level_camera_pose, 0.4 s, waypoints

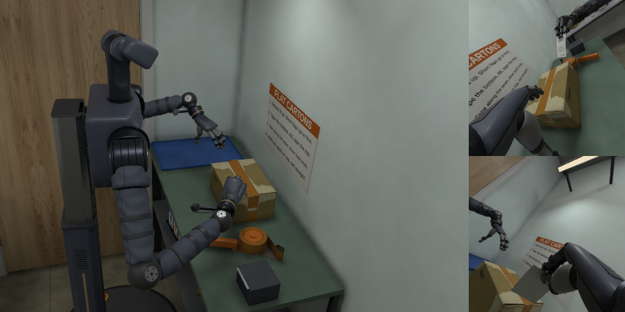R 72 905 1348, 22 49 84, 15 -87 47, 0, tips 14 42 123, 22 51 126, 4 51 125, -10 43 56, -22 42 51. L -44 953 1730, 17 97 -15, -72 23 65, 96, tips 15 24 116, 21 -118 117, 4 -118 118, -12 -119 114, -28 -114 95. Base. Camera 1153, 4 50 87, 100 -8 0
R518726587522549584515413547000t500500500i500500500m500500500r500500500l500500500 L489738683517597485428523565096t500500500i500500500m500500500r500500500l500500500 B500500500

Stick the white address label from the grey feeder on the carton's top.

R518726612496543590500410543000t500523489i498483491m501487492l501499501 Lm500499499l499499499 B500500499
